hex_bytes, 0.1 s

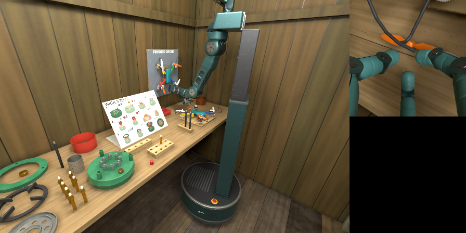R 133 503 1475, 43 87 24, -76 50 -42, 24, tips 0 -21 153, 18 10 152, -18 10 152. Base. Camera 1352, 0 40 92, 100 -1 0

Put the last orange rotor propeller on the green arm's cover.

80A7FC8667F782982FD5B800800800800800800800800800800800800
